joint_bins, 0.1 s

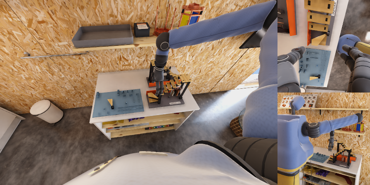R joints 108 44 -119 121 -70 3 -19, 634 -233 243, -2 0 -100, -100 -6 2, 115, tips 0 -70 177, 15 68 178, -15 67 178. Torso joints 794. Head -9 52. Camera 131 -18 843, 61 -9 -79, -15 -99 0

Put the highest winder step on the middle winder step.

125 120 130 127 129 126 137 193 128 128 128 128 128 128 128 128 128 126 128 128
